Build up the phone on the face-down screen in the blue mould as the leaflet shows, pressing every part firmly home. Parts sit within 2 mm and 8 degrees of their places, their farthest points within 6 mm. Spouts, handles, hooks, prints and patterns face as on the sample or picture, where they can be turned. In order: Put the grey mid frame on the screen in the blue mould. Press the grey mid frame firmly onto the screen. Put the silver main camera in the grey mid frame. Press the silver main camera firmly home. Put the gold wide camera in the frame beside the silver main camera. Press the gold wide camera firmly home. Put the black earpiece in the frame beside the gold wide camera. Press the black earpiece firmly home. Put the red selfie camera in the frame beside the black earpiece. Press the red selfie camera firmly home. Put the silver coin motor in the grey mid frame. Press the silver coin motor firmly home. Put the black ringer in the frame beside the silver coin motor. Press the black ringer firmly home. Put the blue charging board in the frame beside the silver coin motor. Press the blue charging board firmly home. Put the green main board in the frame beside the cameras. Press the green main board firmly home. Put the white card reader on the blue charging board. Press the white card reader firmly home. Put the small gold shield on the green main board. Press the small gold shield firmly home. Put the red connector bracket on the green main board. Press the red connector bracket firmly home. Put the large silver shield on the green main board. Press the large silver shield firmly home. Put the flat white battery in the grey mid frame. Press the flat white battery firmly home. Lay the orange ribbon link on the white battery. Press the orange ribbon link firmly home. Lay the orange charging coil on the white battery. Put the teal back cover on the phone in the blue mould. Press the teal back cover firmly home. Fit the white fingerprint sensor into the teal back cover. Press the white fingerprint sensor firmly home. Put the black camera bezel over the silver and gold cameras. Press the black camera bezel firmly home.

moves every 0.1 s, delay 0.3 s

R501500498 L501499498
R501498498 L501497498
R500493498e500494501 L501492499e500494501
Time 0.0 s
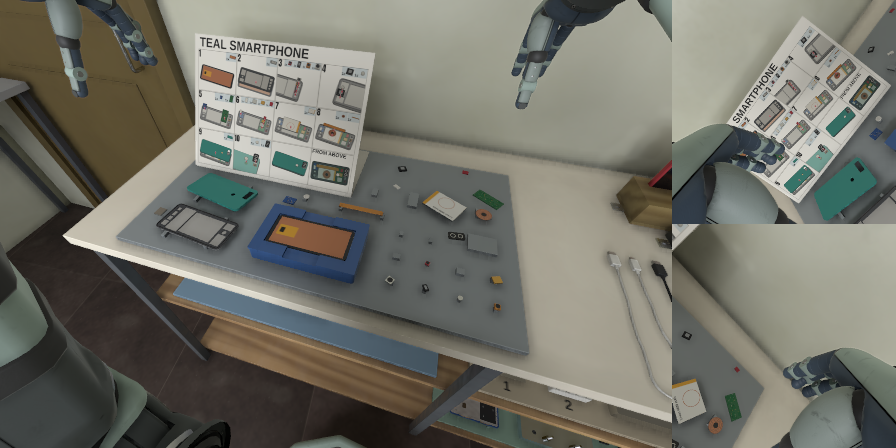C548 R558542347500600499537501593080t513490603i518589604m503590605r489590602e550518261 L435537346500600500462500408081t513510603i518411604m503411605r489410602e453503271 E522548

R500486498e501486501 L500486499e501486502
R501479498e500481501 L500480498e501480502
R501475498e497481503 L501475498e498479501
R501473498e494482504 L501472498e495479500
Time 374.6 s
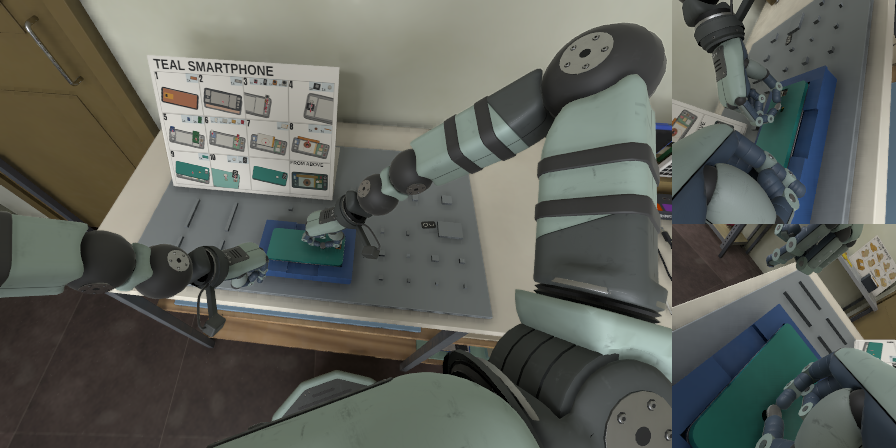C557 R493644328499600500401499511003t514527590i515549592m506538554r491536548e565544319 L464635306501600501429501429000t518463567i515460604m505463562r492466556e407531267 E482557

R500500499499500500500
R500500500
R500501500499500500500
hold
R500501499
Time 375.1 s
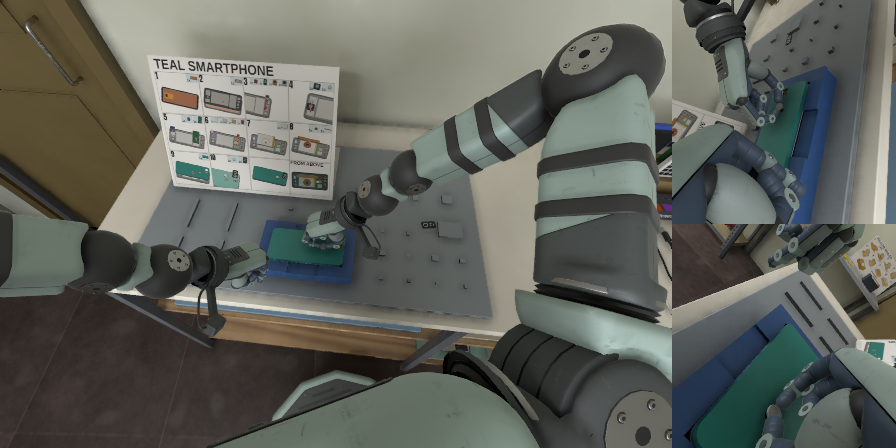C557 R493645327499600499401499511003t514527590i515549592m506538554r491536548e565544319 L464635306501600501429501429000t518463567i515460604m505463562r492466556e407531267 E482557

R500501499
R500501499
hold
hold
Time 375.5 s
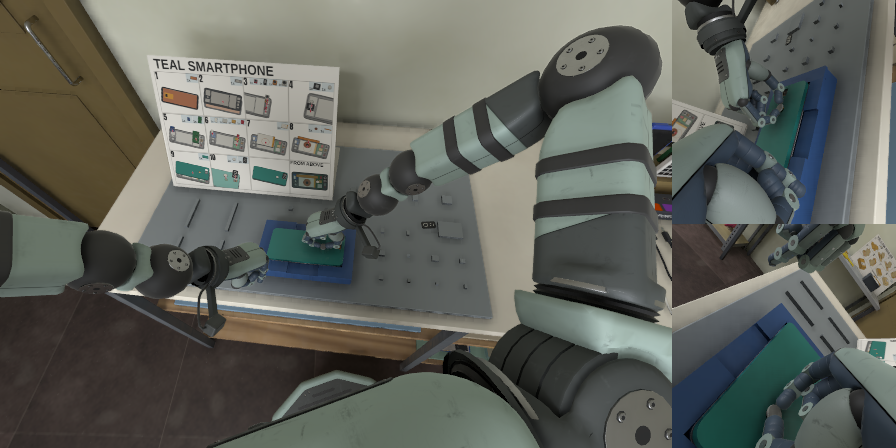C557 R493645327499600498401499511003t514527590i515549592m506538554r491536548e565544319 L464635306501600501429501429000t518463567i515460604m505463562r492466556e407531267 E482557

hold
Rt500502499i500497499
Rt501500500i500499500
Rt500499500i500501500
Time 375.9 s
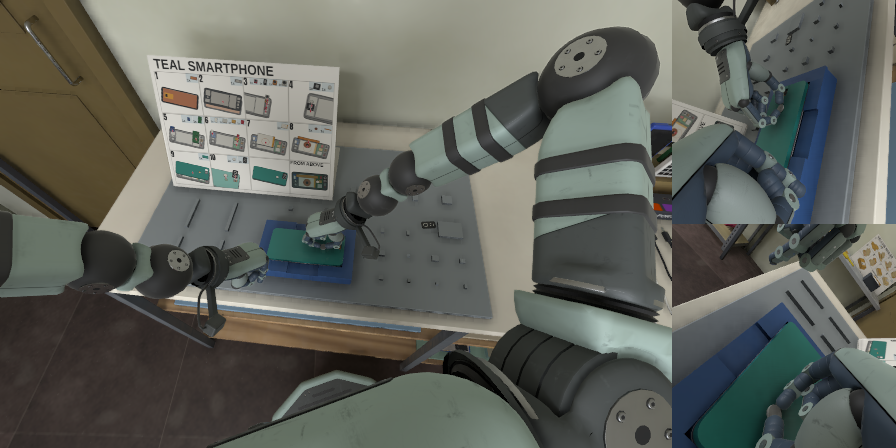C557 R493646327499600498401499511003t514527590i515549592m506538554r491536548e565545320 L464635306501600501429501429000t518463567i515460604m505463562r492466556e407531267 E482557

hold
Rt500498500i500502500
Ri500504500m500499504r500499503
Rt500499500m500500505r500499504
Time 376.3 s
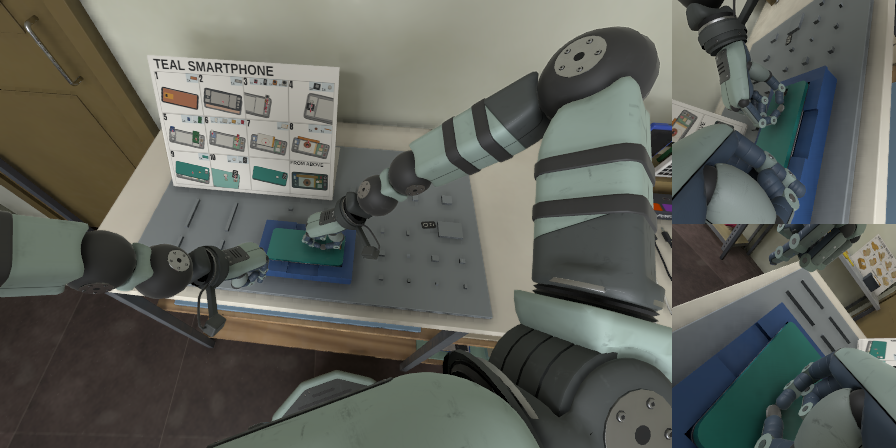C557 R493646327499600498401499511004t515527591i515549592m506538554r491536548e565545320 L464635306501600501429501429000t518463567i515460604m505463562r492466556e407531267 E482557

Rt500501500m500500505r500499505
Rt500501500m500500504r500499504
Rr501499503
Rm500499502
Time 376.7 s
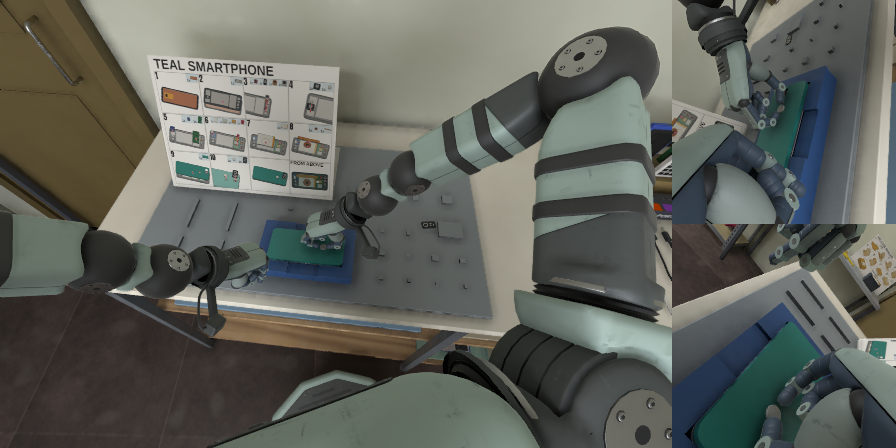C557 R493646327499600498401499511007t515525590i515553592m506537558r491535551e564545320 L464635306501600501429501429000t518463567i515460604m505463562r492466556e407531267 E482557

Rr500500501
Rr500500501
R500497499
R501493499500501500500
R506491500500504500500 L503498501501500500500
R515492503500508500500 L508494505502500499500
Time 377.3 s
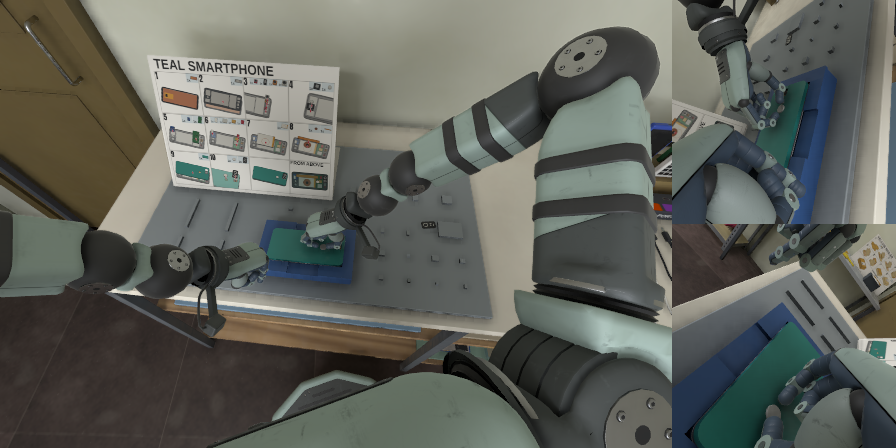C557 R493646327499600498401499511006t515526590i515553592m506536562r492534555e564545320 L464635306501600501429501429000t518463567i515460604m505463562r492466556e407531267 E482557

R525494506500513500500t499496500i499503499 L517493512503500497500
R534495510500518500500 L527495519505500495500
R540497512500522500500t500497500e535501486 L535500525507500493500
R541499512500525499500i500501500e534503485 L540504528508500492500
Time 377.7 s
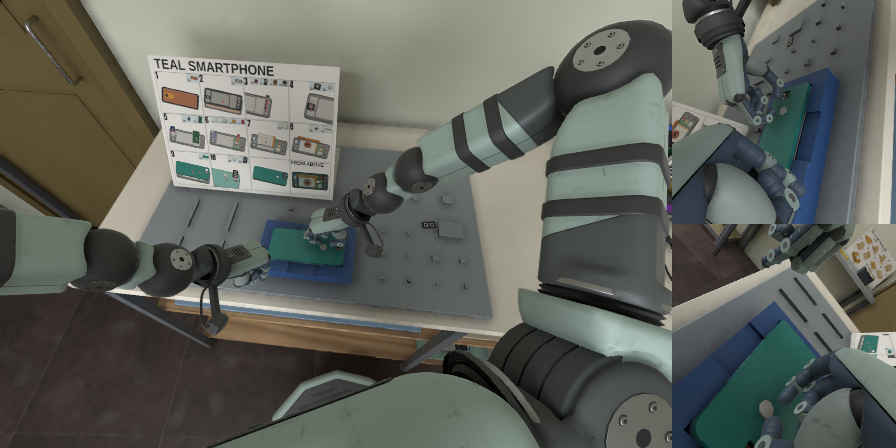C557 R495643328499600498401499515006t515526590i515553592m506536562r492534555e568542318 L465634306501600501429502429000t518463567i515460604m505463562r492466556e409531267 E482557

R539501511500525499500 L539507527509500492500
R538501510500526499500 L535510525508500492500
R536502510500526499500 L526512519506500494500
R535503510500525499500 L516513511504500496500
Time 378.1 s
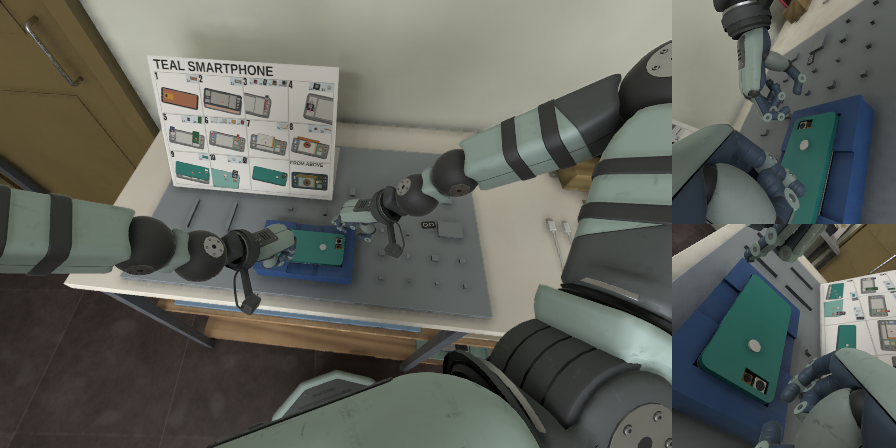C557 R511642333499600498411500546011t514523590i514556591m506536562r492534555e582542312 L480633317511599511430515430000t518463567i515460604m505463562r492466556e414536276 E482557

R536503510501526499500 L507511504503501498500
R536504510501526499500 L502505500
R537505510500526499500
R538507511500525499500
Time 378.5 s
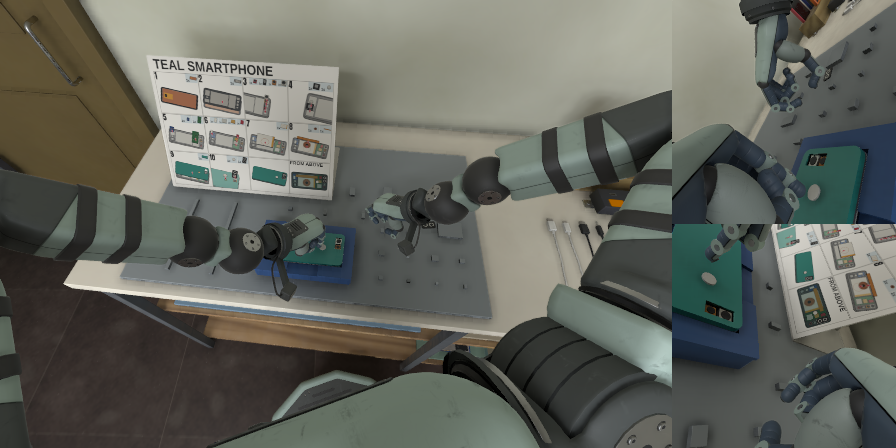C557 R528643338499600498436501576011t514523590i514556591m506536562r492534555e592543305 L492638326520596519432527432000t518463567i515460604m505463562r492466556e420547284 E482557

R538509511500524499500e505506498
R536512510500522499500e505509500
R529514508501518499500
R520515504501513499500
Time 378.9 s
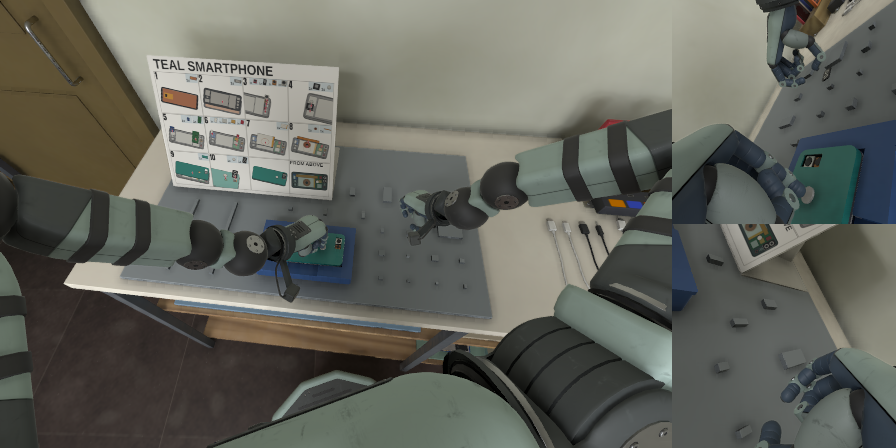C557 R544645343500600499469500595011t514523590i514556591m506536562r492534555e596544302 L493640327521596520432529433000t518463567i515460604m505463562r492466556e420549285 E482557

R510512501500508499500
R503505500
hold
hold
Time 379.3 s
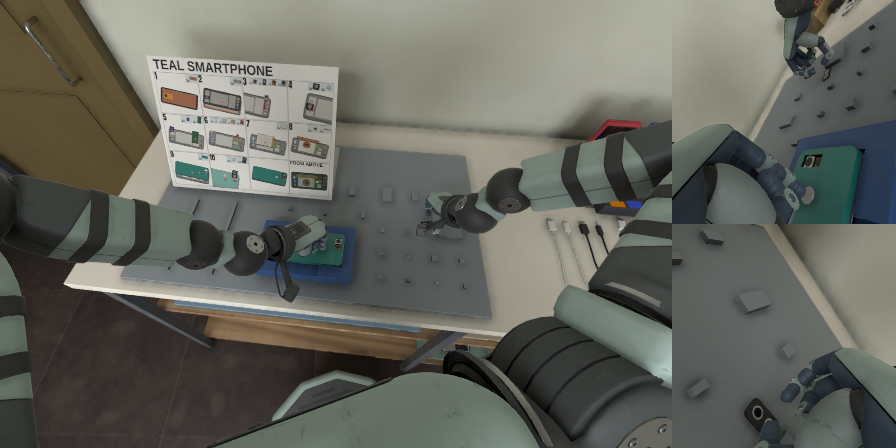C557 R556651347500600500496500600011t514523590i514556591m506536562r492534555e598548302 L493640327520596520432529433000t518463567i515460604m505463562r492466556e420549285 E482557

hold
hold
hold
R498499499
hold
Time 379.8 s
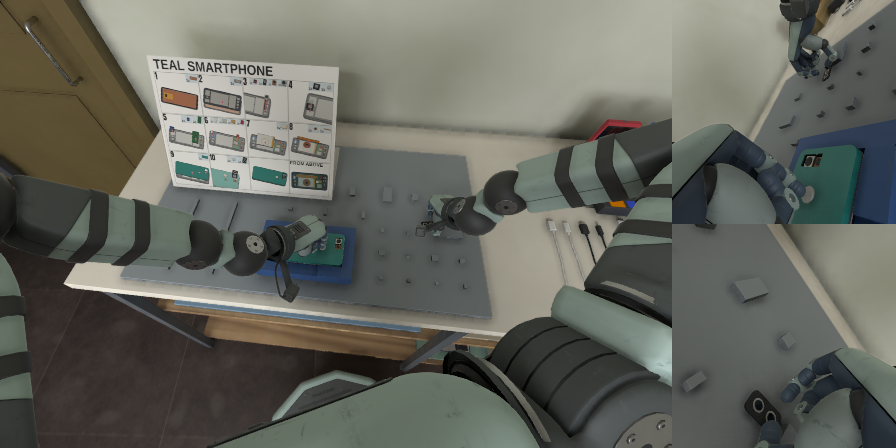C557 R557653347501600500499500600011t514523590i514556591m506536562r492534555e597549304 L493640327520596520432529433000t518463567i515460604m505463562r492466556e420549285 E482557

hold
hold
L499502500
L498505501
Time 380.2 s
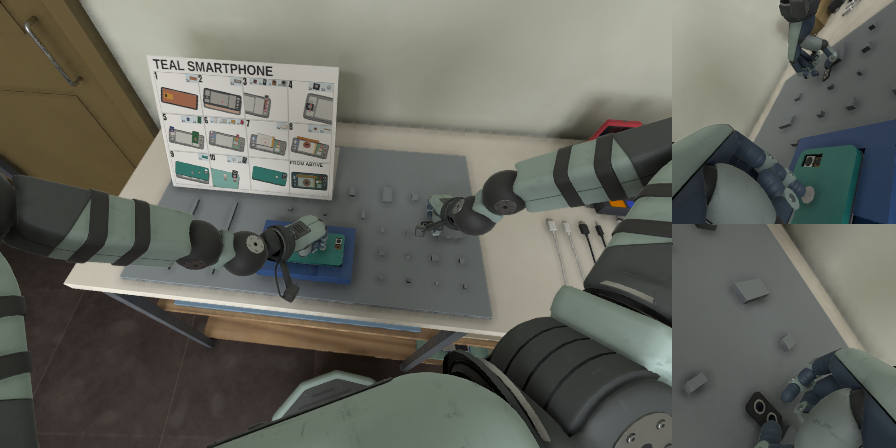C557 R557653347501600500499501600011t514523590i514556591m506536562r492534555e597548304 L493640327521596520432529433000t518463567i515460604m505463562r492466556e420549285 E482557

L498507500
L498507498
R498501499 L498508498i499497501
R498503499501500501500 L498511498
R498504500 L499512498i499497501
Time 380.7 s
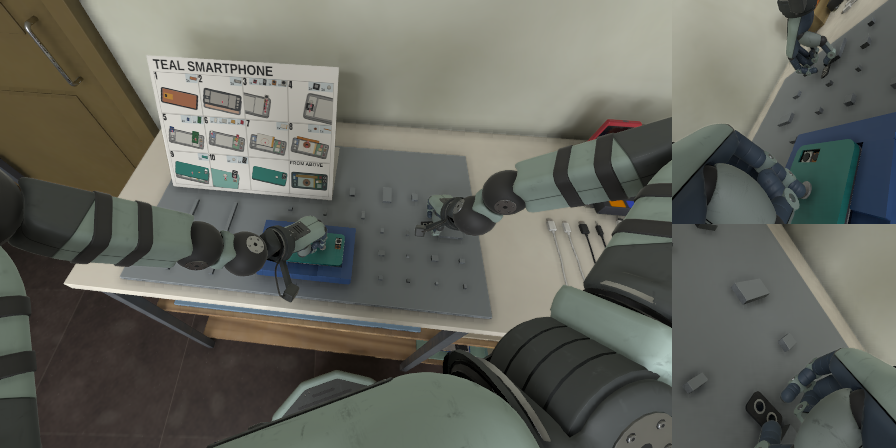C557 R557653347501600500499501600011t514523590i514556591m506536562r492534555e597548304 L492642327521596520432529433000t518463567i515460604m505463562r492466556e420551286 E482557

R500504500 L498515498499500501500
R500503500 L498516498
R500502501 L497518497
hold
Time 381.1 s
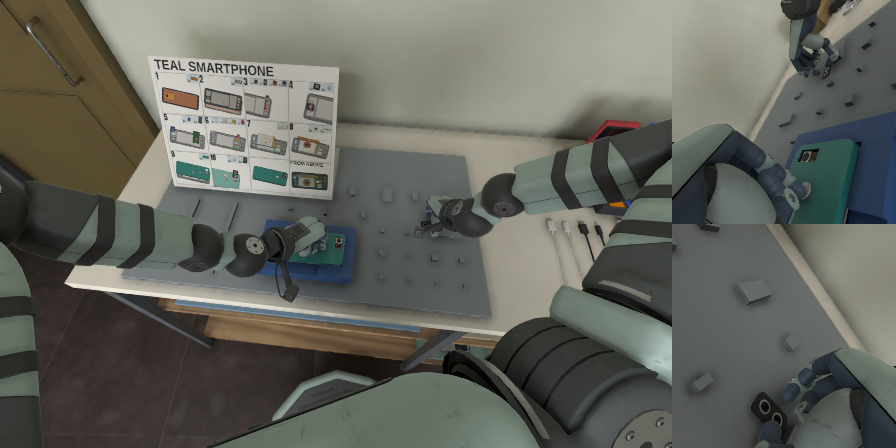C557 R557654348500600500499500600011t514523590i514556591m506536562r492534555e597550305 L493642328522595521432531433000t518463567i515461604m505463562r492466556e420552287 E482557

hold
hold
hold
hold
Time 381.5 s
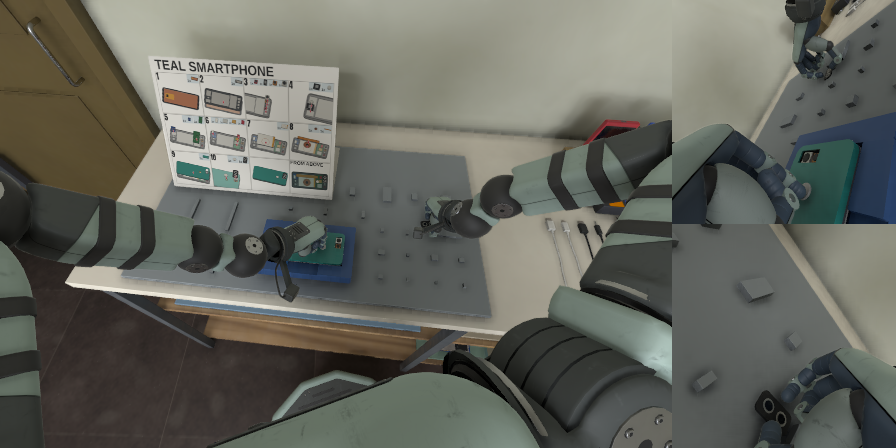C557 R556655349500600501499499600011t514523590i514556591m506536562r492534555e596551306 L493642329523595522433532433000t518463567i515461604m505463562r492466556e419553288 E482557

R500501501
Li499496501
L498518497i499497501
hold
Li500501500
L497517496i499498501
R500499500 L497513496i500499500e500508502
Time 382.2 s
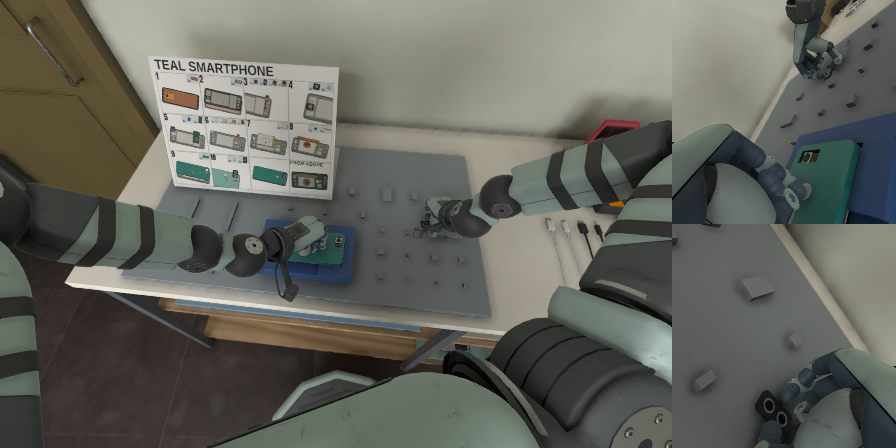C557 R557656349500600500499500600011t514523590i514556591m506536562r492534555e596551307 L493642329523595522433532433000t518463567i515462603m505463562r492466556e419553287 E482557

Rt500502500i500499500 L498508496i500501500e500504501
Rt500505500i500495500 L498502497i500501500
L499497498i501505498
Ri501495500 L498493499
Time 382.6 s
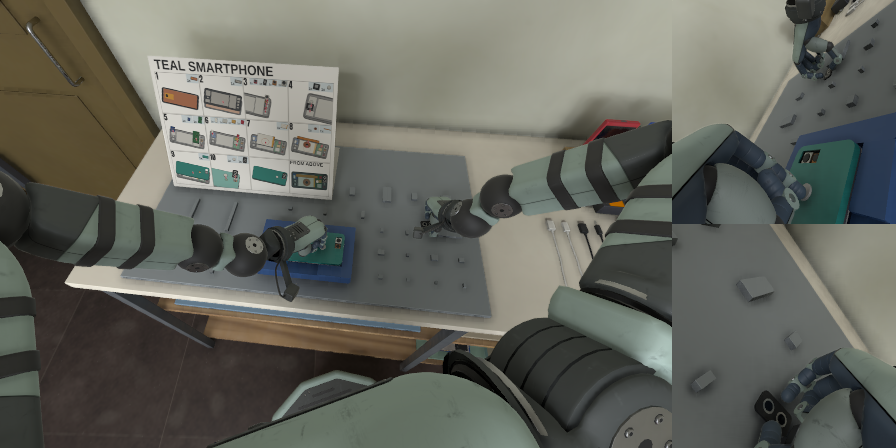C557 R556655349500600500499500600011t514523590i514556591m506536562r492534555e596551306 L493642328523595522433531433000t518463567i515461603m505463562r492466556e419553287 E482557

Rt500499499i500499499 L498490500i500502499
Rt500501498i500497498m500500499r500500499 L496491501i499496502
Rt500503498m500500497r500500497 L494494503i499495503
Ri501496499 L495497503
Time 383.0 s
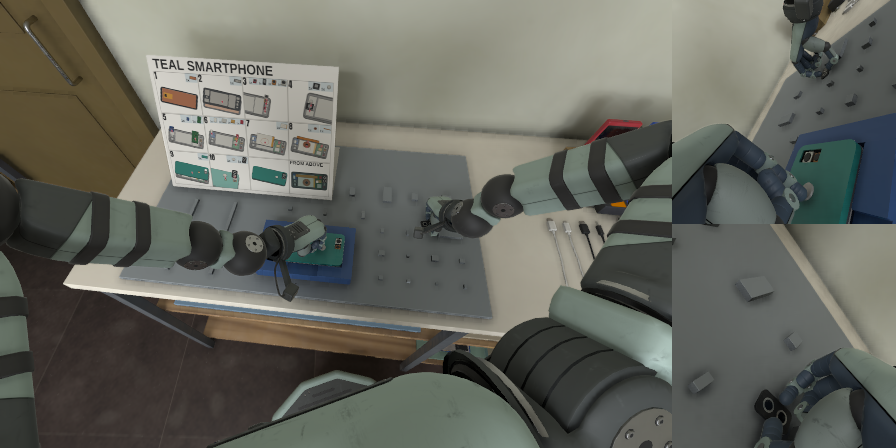C557 R557655348500600500499500600006t514525591i515553592m506536562r492534555e597550304 L492641327521596520432529433000t518463567i515465602m505463562r492466556e419550285 E482557

Rt501504499m500500497 L498499501
Rm500500497r500500498
Rr500500498
Rt500505498m500500497r500500498
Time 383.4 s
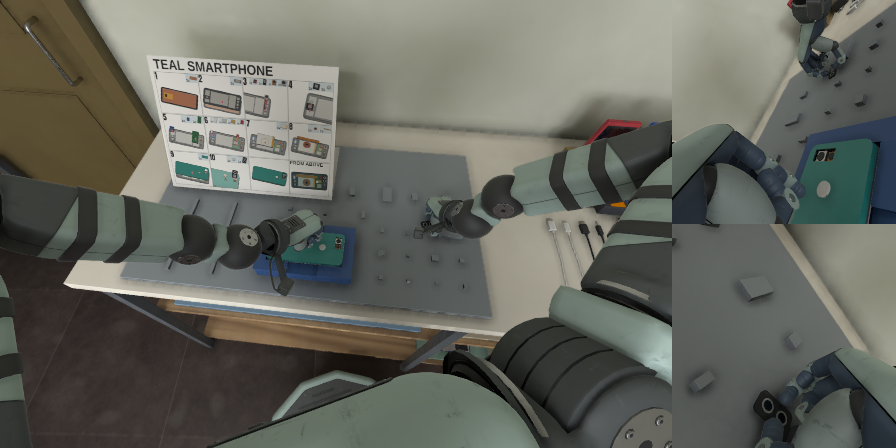C557 R557655348500600500499500600007t514525590i515552591m506536560r492534553e597550305 L491638329521596520432529433000t518463567i515461604m505463562r492466556e418548284 E482557

hold
Rr500501498
Ri500496498m500501499
hold
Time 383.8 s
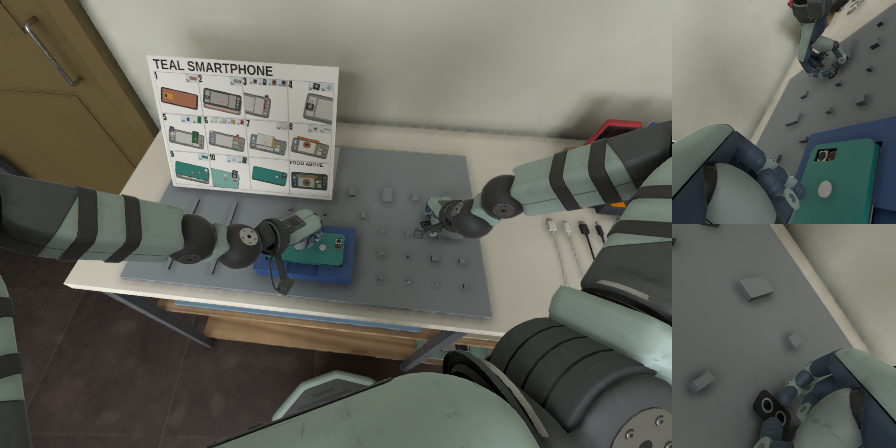C557 R557655348500600500499500600007t515525590i515552592m506536556r492534551e597550305 L491638329521596520432529433000t518463567i515461604m505463562r492466556e418548284 E482557

R499499498
Rr500501499
R500499498
hold
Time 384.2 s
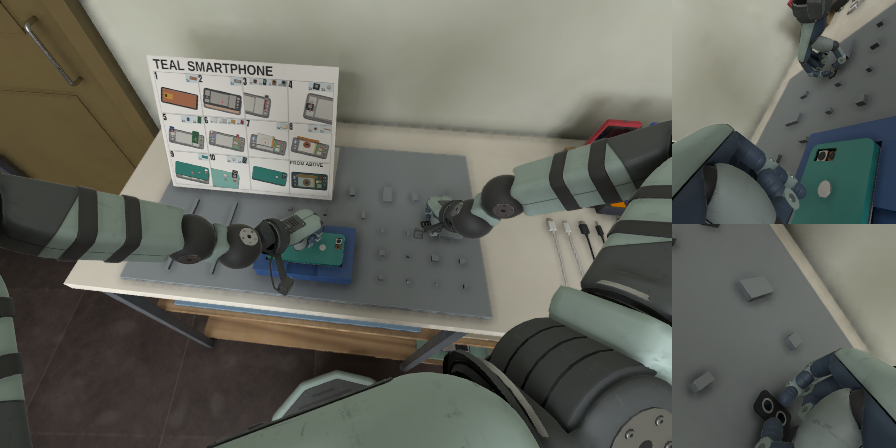C557 R557655348500600500499500600007t514525590i515552592m506537555r492535549e597550305 L491638329521596520432529433000t518463567i515461604m505463562r492466556e418548284 E482557

hold
R499495499 L497494496499500501500
R498490499500499499500 L494489492498499502500
R494484497500495500500 L488487486496499504500
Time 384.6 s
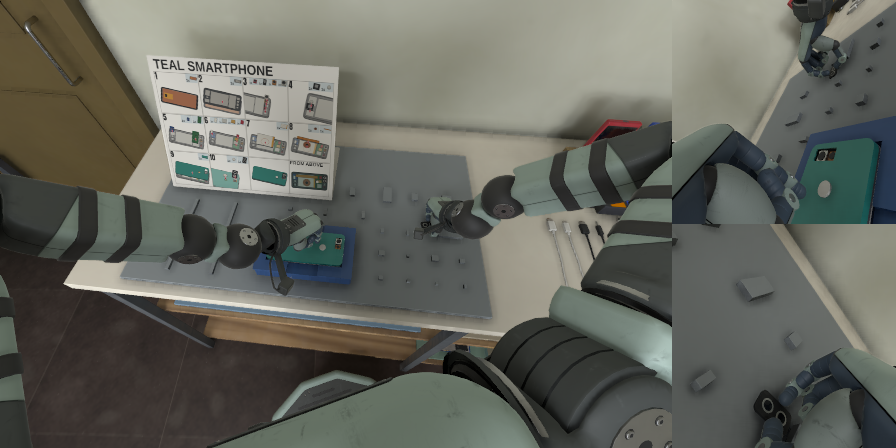C557 R557655347500600500499500600007t514525590i515552592m506537555r492535548e597550304 L491638329521596520432529433000t518463567i515461604m505463562r492466556e418548284 E482557

R488481494500489500500 L482489479494500506500
R478480491500482500500 L477491472493500507500
R468482489500477500500 L474494469492500508500
R462485488500473500500e497496500 L475498471492500508500
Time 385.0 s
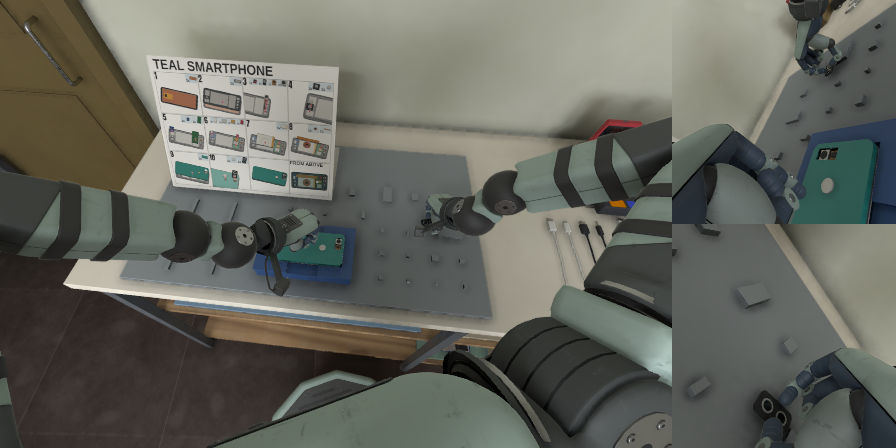C557 R556653347501600500497500600007t514525590i515552592m506537555r492536548e597548303 L489635327519597518432526432000t518463567i515461604m505463562r492466556e417543281 E482557

R461489488500472500500 L478502476493500507500
R462492487500471500500 L484504482495500505500
R462494487500471500500 L490505488497500503500
R461495487500470501500 L495504493
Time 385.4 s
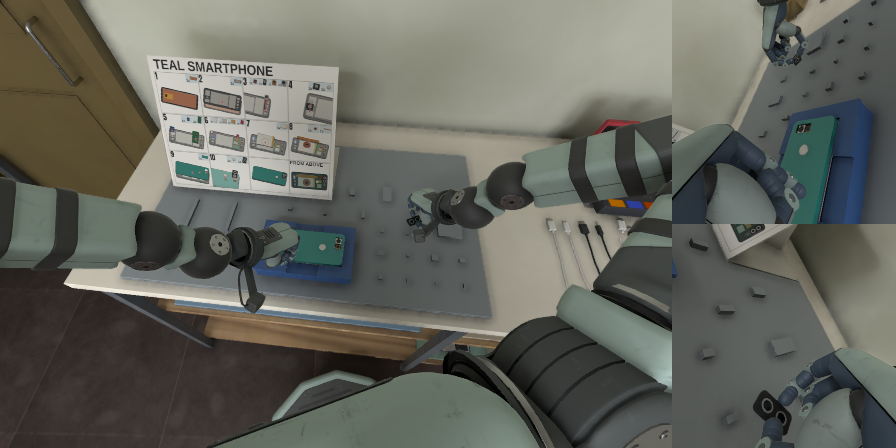C557 R544644344500600500464500593007t514525590i515552592m506537555r492536548e598544301 L477633314506600506430509430000t518463567i515461604m505463562r492466556e415533274 E482557

R461497487499470501500
R461498487500471500500t501504499
R460500486500472500500
R461502487500474501500
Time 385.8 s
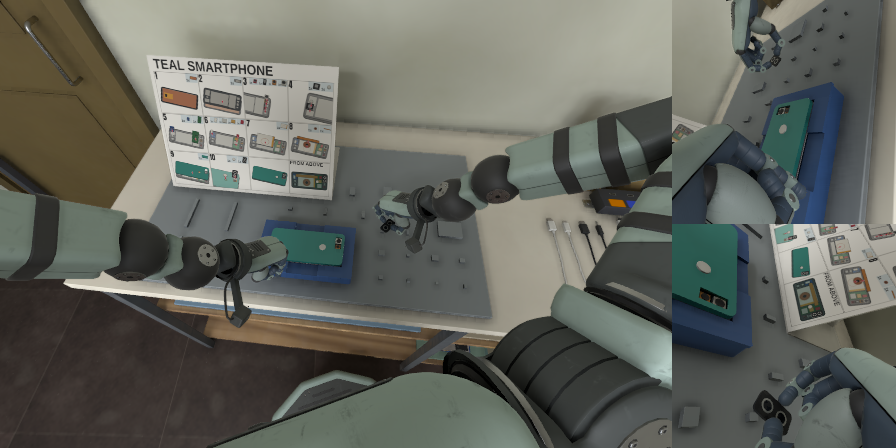C557 R527642338500600500428500569007t514525590i515552592m506537555r492536548e592542305 L472634308501600501429502429000t518463567i515461604m505463562r492466556e414531272 E482557

R463503487500477501500
R472505490500483501500
R481507493500488500500
R490505496500494500500
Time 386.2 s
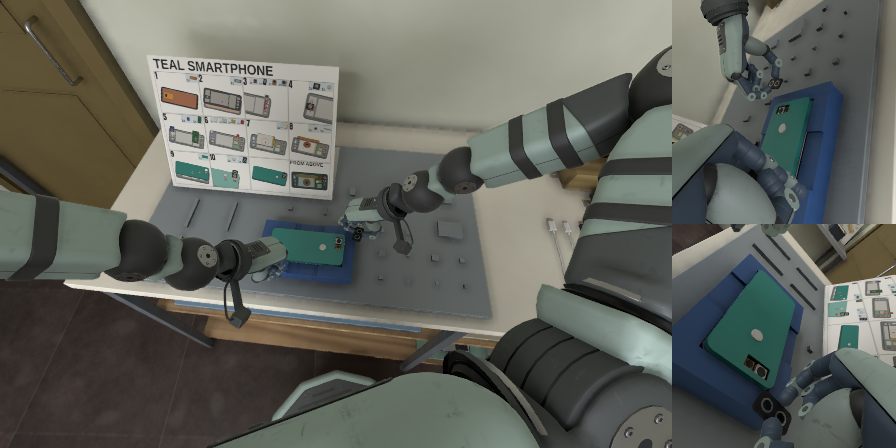C557 R510642333500600499406500533007t515525591i515552592m506537555r492536548e580542312 L473635308501600501429502429000t518463567i515461604m505463562r492466556e414531272 E482557

hold
hold
hold
hold
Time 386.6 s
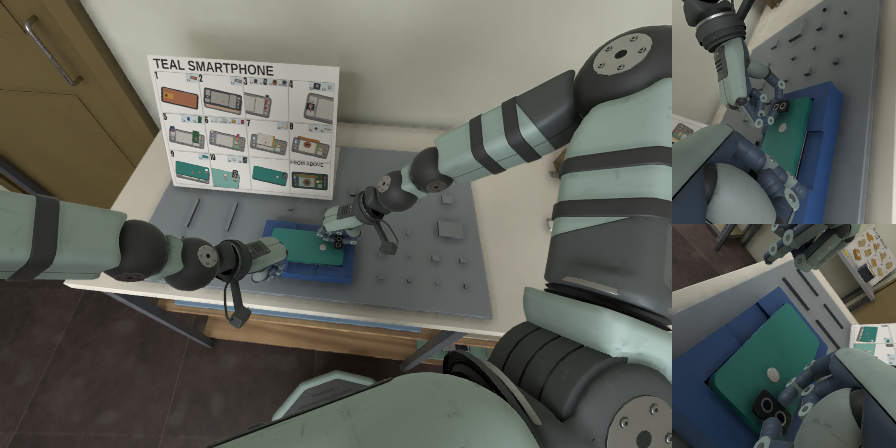C557 R501644330500600499401500514007t515525591i515552592m506537555r492536548e572543317 L473635308501600501429502429000t518463567i515461604m505463562r492466556e415531272 E482557

hold
R501500500
hold
hold
hold
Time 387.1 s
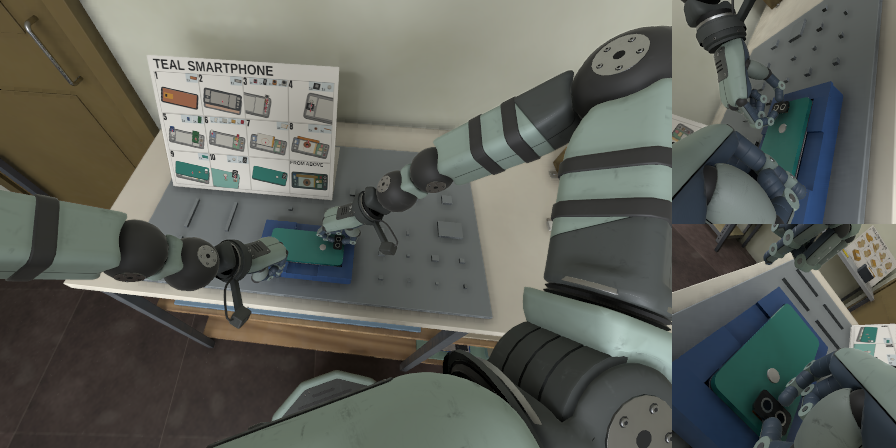C557 R501644330499600499401500515007t515525591i515552592m506537555r492536548e572543317 L473635308501600501429502429000t518463567i515461604m505463562r492466556e414531272 E482557

R500499500497499500500
R500500500494499499500
R500500500495499499500
hold
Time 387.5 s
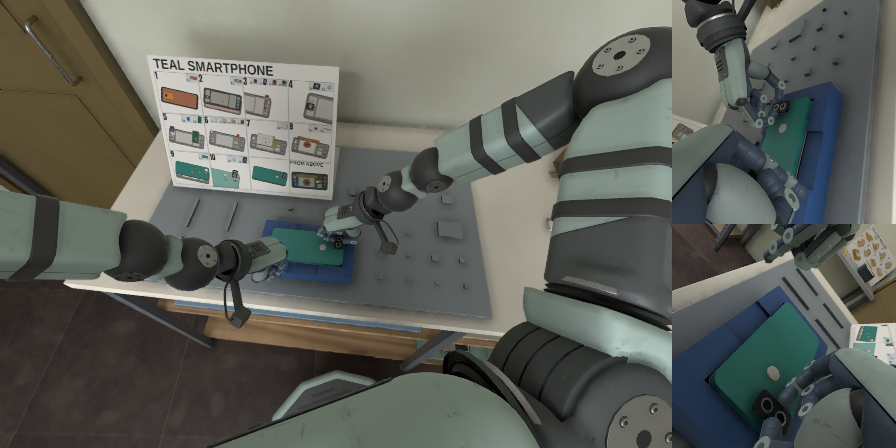C557 R501645330499600498401500515007t515525591i515552592m506537555r492536548e572543317 L473635308501600501429502429000t518463567i515461604m505463562r492466556e414531272 E482557

R500500499
hold
R500501499
R499501499
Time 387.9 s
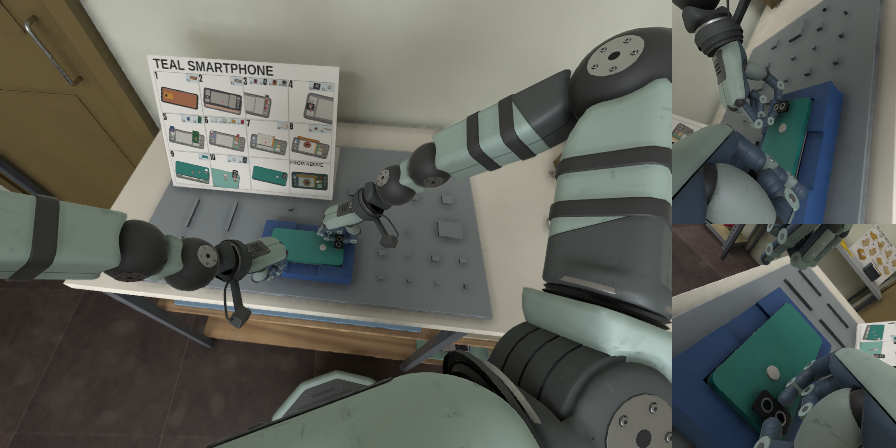C557 R502645330500600493401501513007t515525591i515552592m506537555r492536548e571544317 L473635308501600501429502429000t518463567i515461604m505463562r492466556e415531272 E482557

R499501499
hold
hold
hold
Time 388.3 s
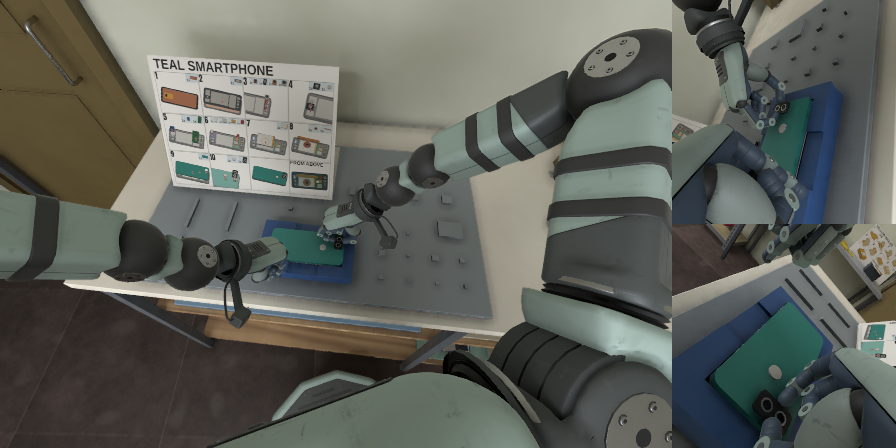C557 R501645330500600493401501513007t515525591i515552592m506537555r492536548e571544318 L473635308501600501429502429000t518463567i515461604m505463562r492466556e414531272 E482557

R500499499500499500500
R501499499499498501500
hold
hold
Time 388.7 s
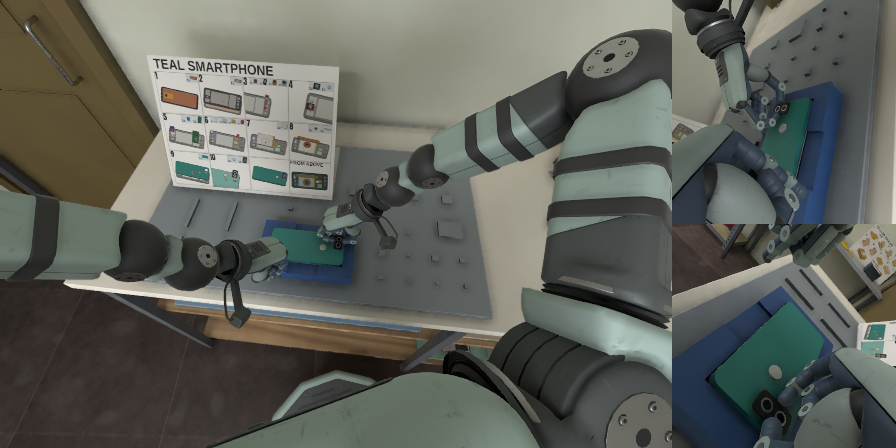C557 R501646330500600493401501513007t515525591i515552592m506537555r492536548e571544318 L473635308501600501429502429000t518463567i515461604m505463562r492466556e414531272 E482557

hold
hold
hold
R499500498
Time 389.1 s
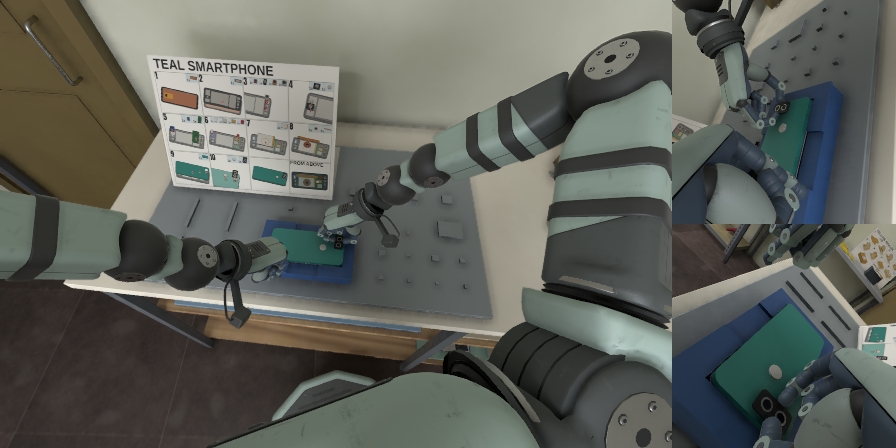C557 R502645330499600492401500512007t515525591i515552592m506537555r492536548e571544318 L473635308501600501429502429000t518463567i515461604m505463562r492466556e414531272 E482557

Re501503501
hold
hold
Rt500503499
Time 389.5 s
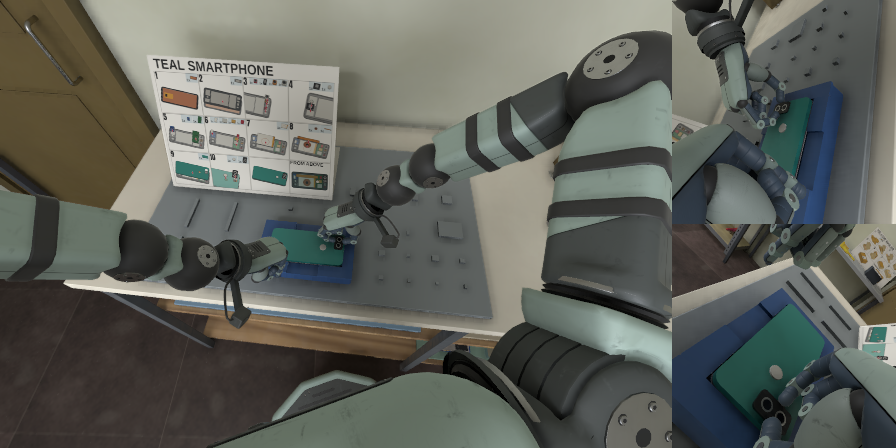C557 R501646330500600492401501512007t515525591i515552592m506537555r492536548e571545318 L473635308501600501429502429000t518463567i515461604m505463562r492466556e414531272 E482557

Rt500501500i500499500
R500499499t500499500i500501500
hold
Rt500499500i500502500
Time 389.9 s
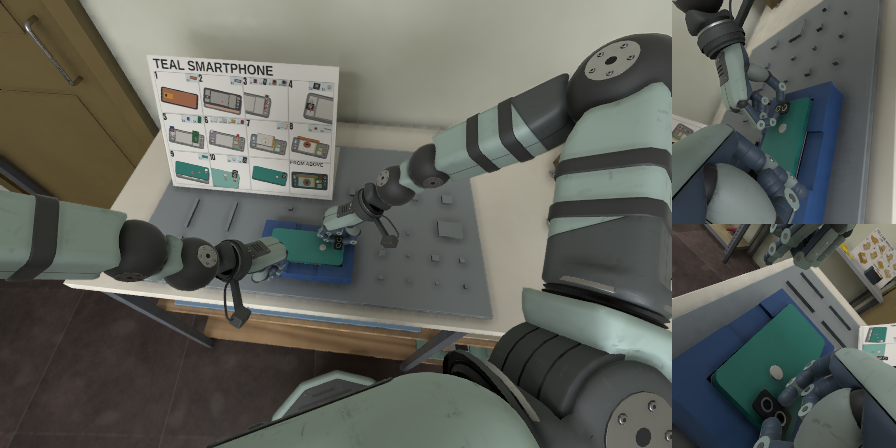C557 R501646330499600492401500512007t515525591i515552592m506537555r492536548e572545318 L473635308501600501429502429000t518463567i515461604m505463562r492466556e414531272 E482557

Rt500499500i500503500m500499503r500499503
Rm500500505r500499505
Rm500500505r500499505
Rm500500504r500499504
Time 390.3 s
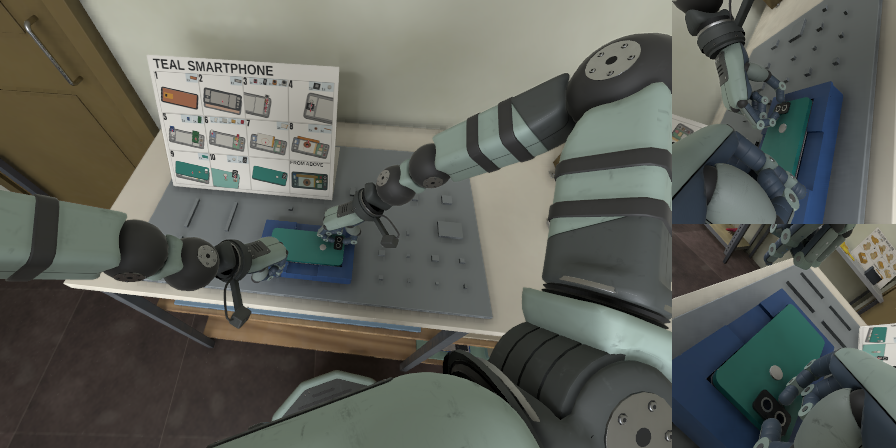C557 R501645330499600492401500512009t515524591i515553592m506537555r492535548e572545318 L473635308501600501429502429000t518463567i515461604m505463562r492466556e414531272 E482557

Rm500500503
Rr500500502
hold
R500496499
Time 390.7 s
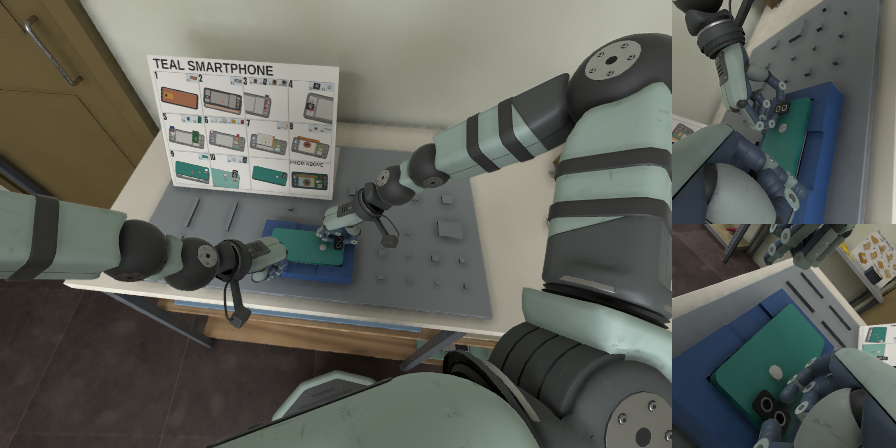C557 R501645330499600492401500512010t515523591i515555592m506537561r492534554e572545318 L473635308501600501429502429000t518463567i515461604m505463562r492466556e414531272 E482557

R500491499
R503486499
R508482501501500500500 L501498499
R517481505502500500500 L505496503501500499500
R527482508502499500500 L512493508502500498500
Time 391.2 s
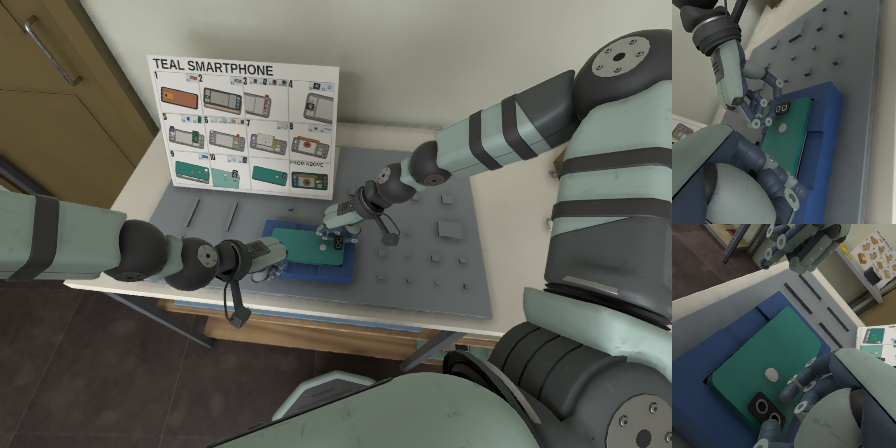C557 R502643330500600492401501512010t515523591i515555592m506537562r492534555e572544317 L473635308501600501429502429000t518463567i515461604m505463562r492466556e414531272 E482557

R535486511503499500500 L522494515504500496500
R539490513504500500500 L531497521506500494500
R537495513503500500500 L537502526508500493500e513521522
R531499511502499500500 L539506528509500492500
